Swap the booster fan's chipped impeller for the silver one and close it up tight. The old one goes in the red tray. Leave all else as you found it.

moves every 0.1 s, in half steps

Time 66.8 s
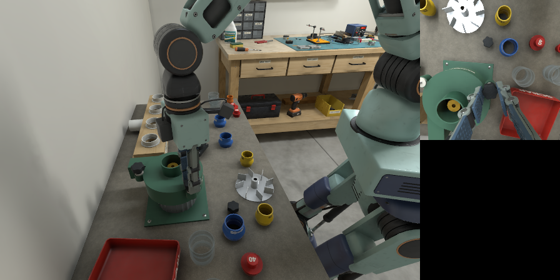C535 R487587341500600501554501416029e554465363

R496502498497394501500
R496502498497392501500
R496500498496394500500
R497500496496392498500
R497500496498394499500
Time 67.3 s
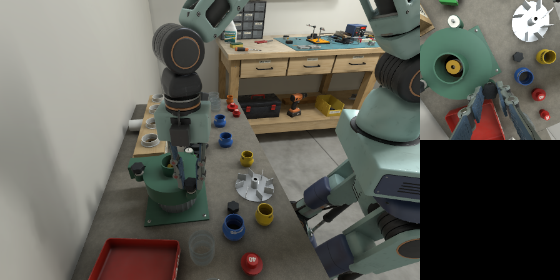C535 R487587341500600501600500501029e552466371

R499500497498392499500
R499500497498392499500
R499502497498394499500
R499502497498394499500
R499502497498394499500
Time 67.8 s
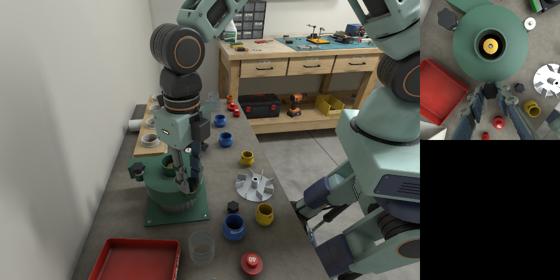C535 R487587341500600501551500586029e550469380

R501502498498392499500
R501502498498394499500
R501502498498394499500
R501500498498416499500
R500500500498462499500
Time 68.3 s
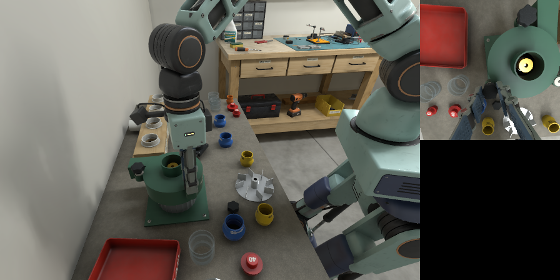C535 R487587341500600501467499595029e547474388

R500500500498490499500
hold
hold
R500502500498502499511
hold
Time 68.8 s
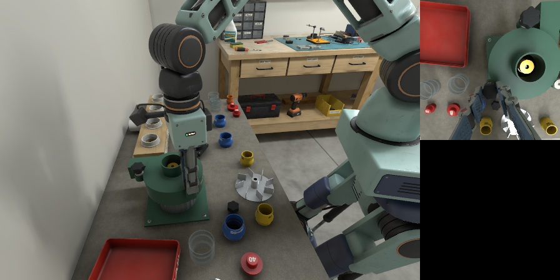C535 R487587341500600501467499594031e547474389

R500500500498500499500
R500500500
R500500500500524500500
R500500500500568500500
R501500498501596498500
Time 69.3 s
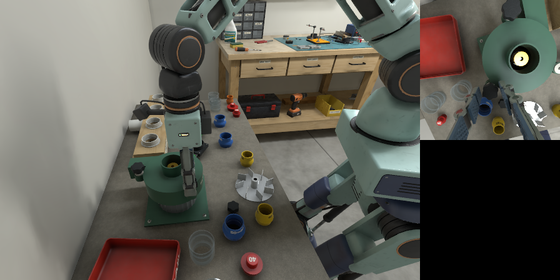C535 R487587341500600500499500600040e547473387

R500500500501606498500
R500500500500608500500
R500498500500606500500
R500500500500606500500
R500500500501606498500
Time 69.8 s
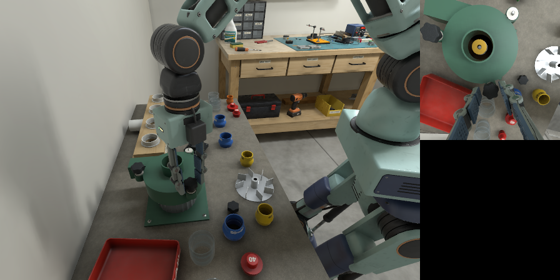C535 R487587341500600500579500562040e550469378

R500500500501606498500
R500498500501606498500
R500500500501606498500
R500500500502606501500
R500500500502606501500
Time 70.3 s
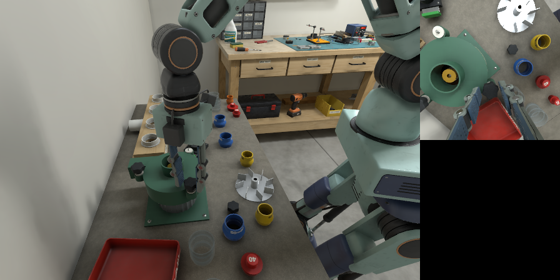C535 R487587341500600500590500457040e552466369

R500500500501608498500
R500500500501606498500
R500500500500606500500
R501500498500608500500
R500500500501608498500
